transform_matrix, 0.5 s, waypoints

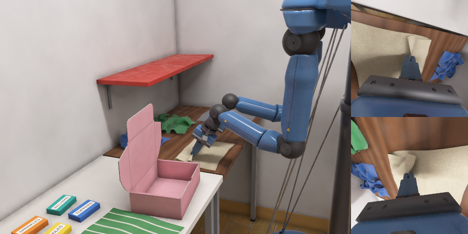R 503 -52 39, 50 1 -87, -87 0 -50, 2. L 501 126 39, 50 1 -86, 86 1 50, 2. Base. Camera -22 1369 642, 42 -86 -31, -90 -42 -5
right matrix: -0.001 -0.867 0.499 0.503 -1.000 0.004 0.006 -0.052 -0.008 -0.499 -0.867 0.039; gripper: 0.002
left matrix: -0.008 0.865 0.502 0.501 1.000 0.006 0.006 0.126 0.002 0.502 -0.865 0.039; gripper: 0.002
base: 0.000 0.000 0.000

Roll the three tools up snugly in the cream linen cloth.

right matrix: -0.001 -0.867 0.499 0.501 -1.000 0.004 0.006 -0.053 -0.007 -0.499 -0.867 0.030; gripper: 0.000
left matrix: -0.009 0.865 0.502 0.500 1.000 0.006 0.007 0.126 0.003 0.502 -0.865 0.030; gripper: 0.005
